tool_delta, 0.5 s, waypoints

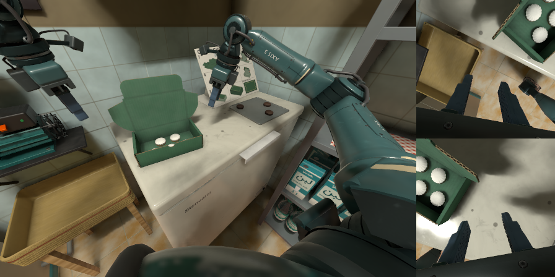R 22 207 481, -26 96 13, 33 -4 94, 49. L -337 170 322, -1 99 14, 79 10 -60, 40. Base. Camera 350, 0 63 78, 100 0 0

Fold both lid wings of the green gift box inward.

R518523491516501460491 L522491513488517524500 B500500500
